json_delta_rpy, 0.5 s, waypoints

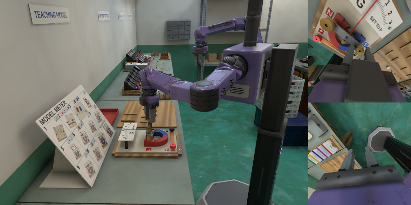R 420 -245 244, 0 0 -100, -97 -22 0, 35. L 370 417 102, 0 0 -100, 90 -43 0, 34. Base. Camera -219 1217 558, 54 -77 -35, -82 -57 -2

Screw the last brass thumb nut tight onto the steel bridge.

{"right": {"position": {"x": 0.0, "y": 0.1, "z": 0.0}, "rotation": {"roll": 0.0, "pitch": 0.1, "yaw": 0.0}}, "left": {"position": {"x": 0.7, "y": 0.3, "z": 0.4}, "rotation": {"roll": 0.0, "pitch": 0.0, "yaw": 12.4}, "grip": 0.01}}
